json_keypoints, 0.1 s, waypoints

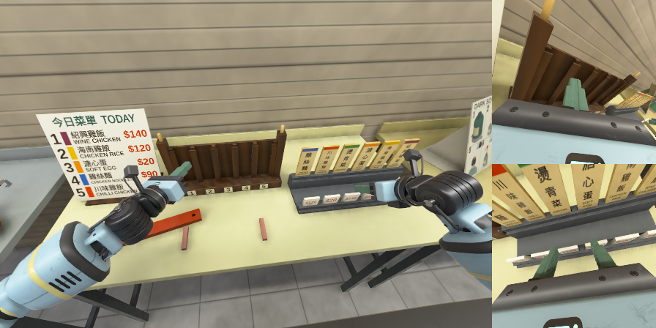R 491 -426 911, 67 0 -74, 1 -100 1, 60. L 589 122 968, 89 -45 -10, -40 -85 34, 0. Base. Head -7 44. Camera 172 -9 1364, 71 -8 -69, -11 -99 0
{"right": {"points": [410.9, -426.4, 1000.6, 490.7, -386.1, 911.0, 491.5, -466.6, 911.7]}, "left": {"points": [482.3, 176.7, 980.5, 584.6, 113.9, 971.8, 592.6, 130.9, 965.1]}, "base": [0.0, 0.0, 0.000], "head": [-0.114, 0.768]}

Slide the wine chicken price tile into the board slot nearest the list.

{"right": {"points": [410.4, -426.0, 998.9, 490.5, -385.1, 909.8, 491.8, -465.6, 910.4]}, "left": {"points": [484.4, 178.0, 979.7, 586.9, 115.2, 971.3, 594.8, 132.3, 964.5]}, "base": [0.0, -0.2, 0.000]}
